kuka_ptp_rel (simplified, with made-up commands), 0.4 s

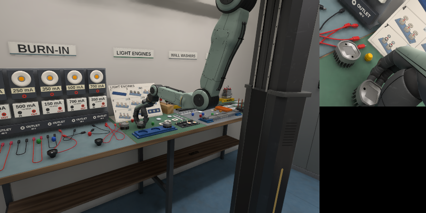R joints 52 9 87 4 -59 -7, 452 -424 837, 1 0 -100, 69 -72 1, 45, tips 20 24 149, 31 88 150, 9 88 150, -13 48 74. Torso joints 750. Base. Camera 400 723 1233, -6 -97 -24, -100 6 2

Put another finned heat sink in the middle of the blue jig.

PTP_REL {A1 0.00, A2 0.01, A3 0.28, A4 -0.01, A5 -0.30, A6 0.02}
GRIP(29.5)
SET_ring({ring_x 0.0, ring_y 1.0, ring_z -2.9})
